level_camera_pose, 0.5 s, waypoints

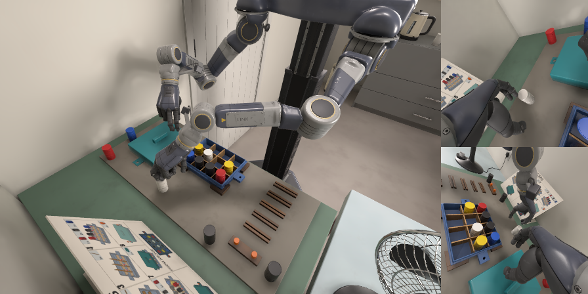R -155 489 633, 2 100 -2, -1 -2 -100, 51, tips 14 14 124, 24 80 125, 7 80 125, -10 40 66, -21 39 59. L -149 547 439, 1 100 0, 93 -1 35, 56, tips 15 -11 124, 24 -82 125, 6 -82 125, -10 -40 66, -21 -39 59. Base. Camera 656, 1 70 72, 100 -2 0
R461622408502600498499498400051t500500500i500500500m500500500r500500500l500500500 L463637360501600500593499535056t500500500i500500500m500500500r500500500l500500500 B500500500

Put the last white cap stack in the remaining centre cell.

R438623421501600500478500402051t500501500l500500501 L452640361500600500593500537056l500499499
